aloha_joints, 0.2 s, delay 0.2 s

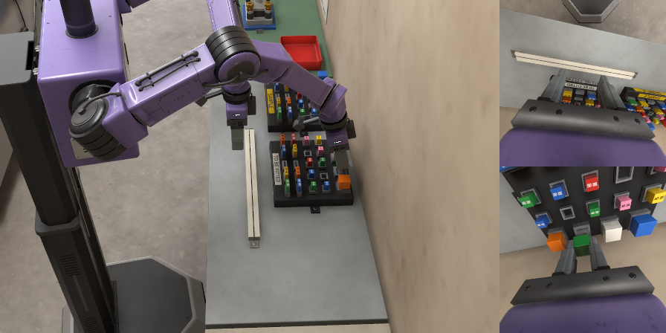R joints 118 -4 16 74 -22 -41 57, 632 -136 946, 25 -5 -97, 21 98 0, 27. L joints 111 5 70 103 85 81 -123, 371 -71 1022, 0 0 -100, 18 98 0, 60. Torso joints 833. Base. Camera 176 -1152 1987, 15 70 -70, 98 -21 -1
[1.940, 0.089, 1.219, 1.794, 1.478, 1.421, -2.153, 0.63, 2.066, -0.065, 0.282, 1.297, -0.384, -0.708, 1.001, 0.28, 0.833, 0.000, 0.000, 0.000]

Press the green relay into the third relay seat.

[1.940, 0.089, 1.219, 1.794, 1.478, 1.420, -2.152, 0.63, 2.051, -0.063, 0.285, 1.295, -0.399, -0.685, 0.976, 0.00, 0.833, 0.000, 0.000, 0.000]
